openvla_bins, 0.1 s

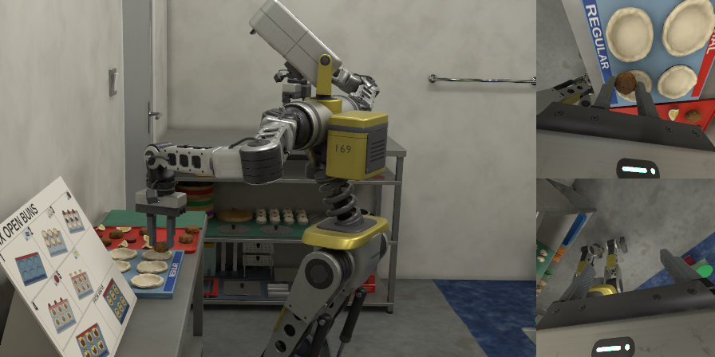R 90 -191 2280, -3 98 21, 52 -16 84, 110. L -254 151 1667, -2 97 22, -95 -9 30, 35. Camera 1429, 3 -98 -21

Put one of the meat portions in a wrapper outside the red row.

128 128 128 128 128 128 255 127 132 109 128 128 128 71
